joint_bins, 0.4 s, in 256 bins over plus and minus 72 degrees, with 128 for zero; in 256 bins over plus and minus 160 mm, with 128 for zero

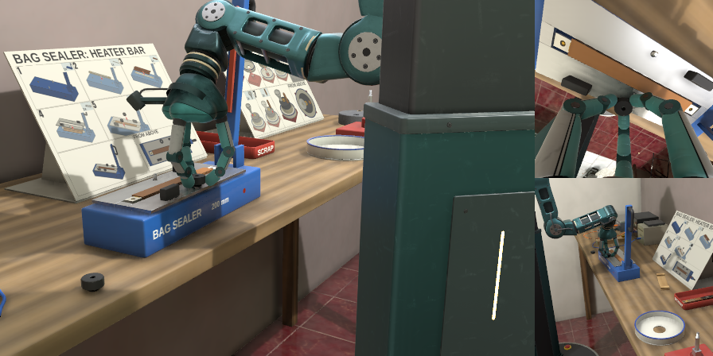R joints -50 2 103 41 -100 100, 226 282 82, 0 1 -100, 75 -66 0, 23, tips 0 -20 152, 16 10 152, -18 10 152. Torso joints 807. Base. Camera -702 353 326, 95 -19 -26, -20 -98 0

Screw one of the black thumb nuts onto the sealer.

119 115 142 99 173 199 13 128 128 128 129 129 129 128 127 128 128 128 128 128
